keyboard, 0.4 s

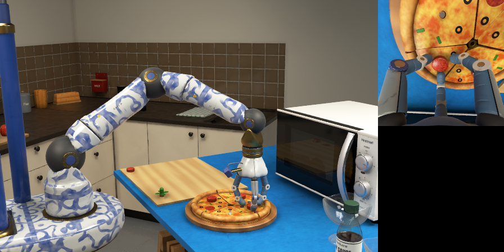R 178 537 1292, 0 100 1, -3 -1 100, 38, tips 0 -27 147, 24 13 146, -23 13 147. Base. Camera 579, 0 22 97, 100 2 0

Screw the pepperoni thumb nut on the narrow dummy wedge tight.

> f1 q46 x1
